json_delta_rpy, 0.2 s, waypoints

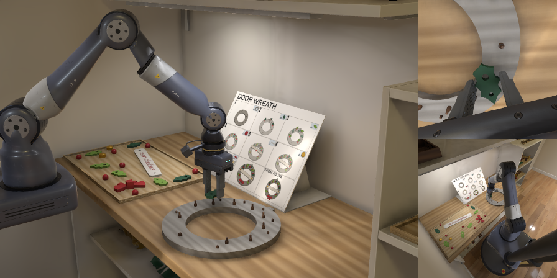R 504 -255 864, -1 0 -100, -20 98 0, 39. Base. Camera -244 -1414 1460, 51 80 -30, 84 -54 -3

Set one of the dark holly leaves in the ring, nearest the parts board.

{"arm": {"position": {"x": -0.4, "y": 0.0, "z": -2.2}, "rotation": {"roll": 0.0, "pitch": -0.1, "yaw": 0.0}, "grip": 0.27}, "base": {"forward": 0.1, "left": 0.0, "turn_left": 0.0}}
